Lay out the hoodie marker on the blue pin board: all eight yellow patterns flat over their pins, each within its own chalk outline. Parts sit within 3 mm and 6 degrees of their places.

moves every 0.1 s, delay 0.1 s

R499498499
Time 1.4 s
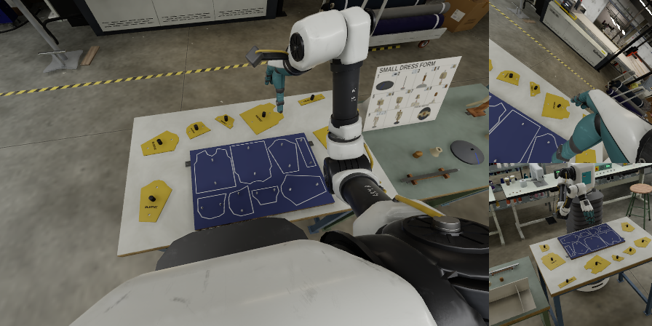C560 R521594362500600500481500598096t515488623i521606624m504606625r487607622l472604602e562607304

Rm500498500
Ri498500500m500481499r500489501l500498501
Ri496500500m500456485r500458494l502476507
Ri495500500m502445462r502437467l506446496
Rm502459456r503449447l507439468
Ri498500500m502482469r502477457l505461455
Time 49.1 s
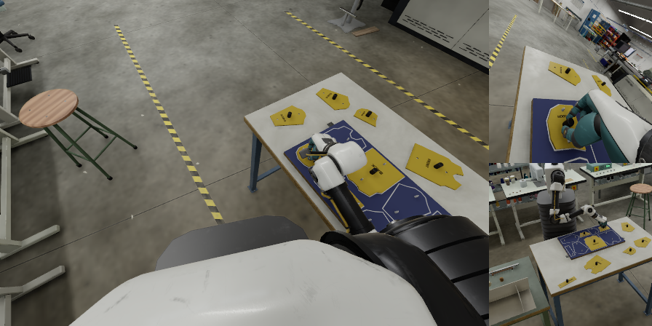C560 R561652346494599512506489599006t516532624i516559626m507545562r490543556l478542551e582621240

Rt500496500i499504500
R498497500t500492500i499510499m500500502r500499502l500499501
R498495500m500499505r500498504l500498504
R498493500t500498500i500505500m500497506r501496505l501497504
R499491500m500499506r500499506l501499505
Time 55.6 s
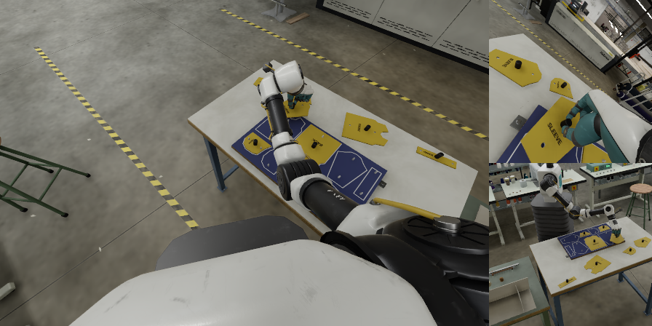C561 R550641399502600502570497572004t515532624i516558625m507545563r490542556l478542551e529611302

B483469435
B485473444
B488478454
B492484466
B496491481
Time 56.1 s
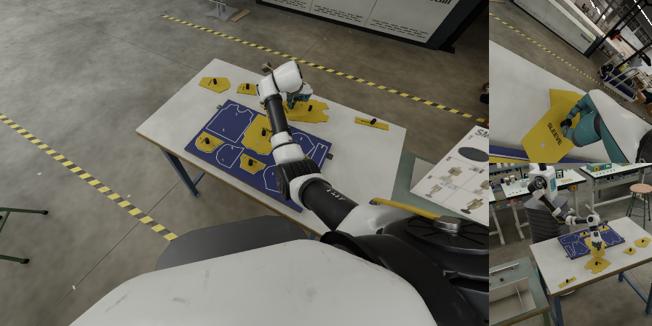C560 R549640399502600503570497572004t515532624i516558625m507545563r490542556l478542551e531611302

hold
hold
hold
hold
hold
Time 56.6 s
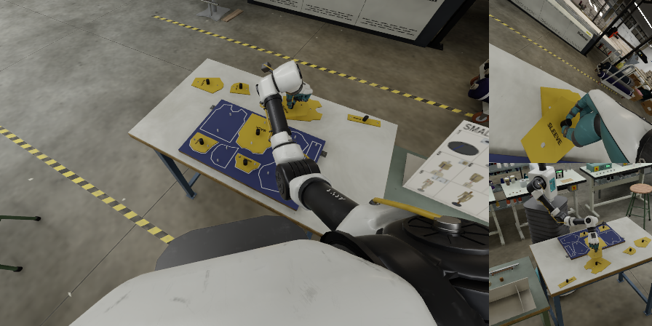C560 R549640399503600503570496572004t515532624i516558625m507545563r490542556l478542551e533611301

hold
hold
hold
hold
R498498494500496500500
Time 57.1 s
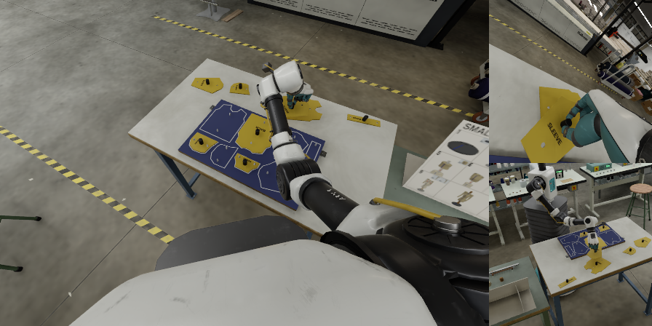C560 R550640399502600503570496572004t515532624i516558625m507545563r490542556l478542551e533611301

R497498488500491500500t501510497i501491497r500501499
R496498478500483500500
R493498470500475500500i501492497
R491498465500471500500t501509497
R491498464500470500500
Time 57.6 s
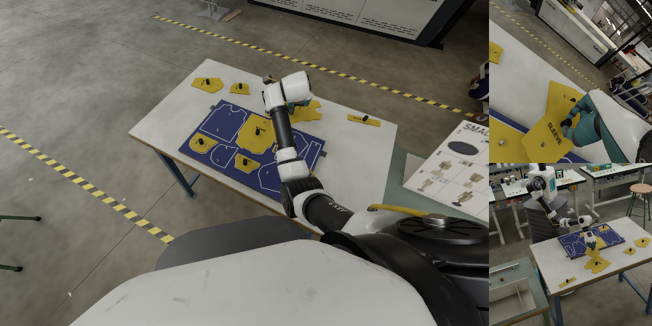C560 R547640387501600503541496591004t515533624i516559625m507545563r490543556l478542551e537621288

R491498464500469500500
R491499464500469500500i501492498
R491499464500470500500
R491499464499469500500
R490499464499469500500
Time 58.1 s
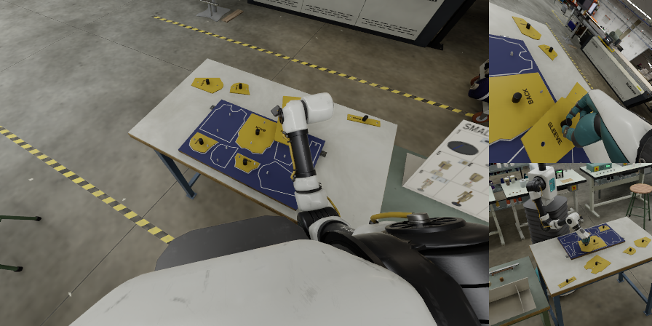C560 R542640369500600504485496599004t515533624i516559626m507545563r490543556l478542551e550628272

R490498464499470501500
R491499464499469501500
R491499464499469501500
R491499465499470500500
R491499465499470500500
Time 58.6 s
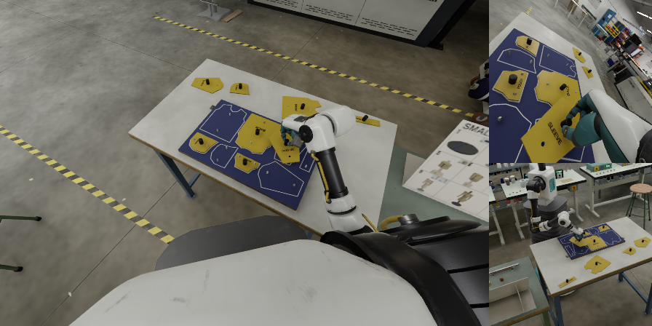C560 R537640350499600503435497576004t515533624i516559626m507545563r490543556l478542551e570626261

R490499465499469501500
R490499465499469501500
R491499466499470500500
R491500466499470500500
R492500469499473500500
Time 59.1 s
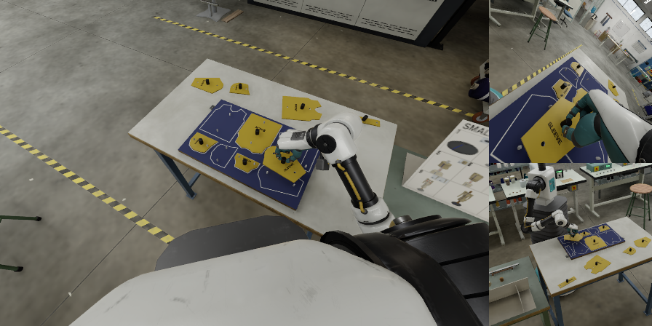C560 R532640331498600502404497529004t515533624i516559626m507545563r490543556l478542551e585619257

R493501474499477500500
R495506485499486500500
R497510493499493501500
R498510498
R499506500
